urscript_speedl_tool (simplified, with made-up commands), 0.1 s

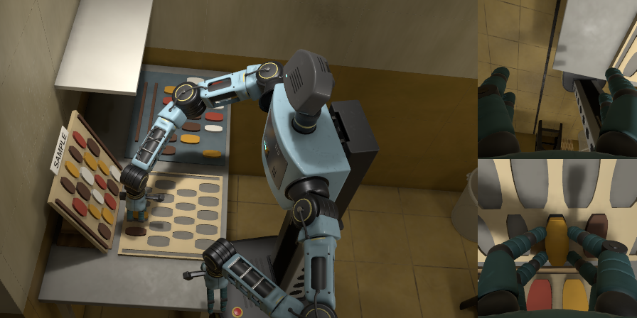R -169 1584 889, 0 100 0, -2 0 -100, 23, tips 19 -20 131, 19 19 131, -19 20 131, -19 -20 131. L 88 1457 586, 0 100 0, -20 0 98, 112, tips 19 66 131, 19 -66 131, -19 -66 131, -19 66 131. Base. Camera 1628, 9 81 58, 99 -11 0

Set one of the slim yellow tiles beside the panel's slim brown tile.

right: speedl(in_tool([-0.004, 0.000, 0.002, 0.00, 0.00, 0.00]), a=5)
right: rq_move(236)
right: set_thumb([0.000, 0.000, 0.000])
right: set_index([0.000, 0.000, 0.000])
right: set_middle([0.000, 0.000, 0.000])
right: set_ring([0.000, 0.000, 0.000])
left: speedl(in_tool([0.000, 0.000, 0.000, 0.00, 0.00, 0.00]), a=5)
left: rq_move(0)
left: set_thumb([0.000, 0.000, 0.000])
left: set_index([0.000, 0.000, 0.000])
left: set_middle([0.000, 0.000, 0.000])
left: set_ring([0.000, 0.000, 0.000])
set_base([0.000, 0.000, 0.00])
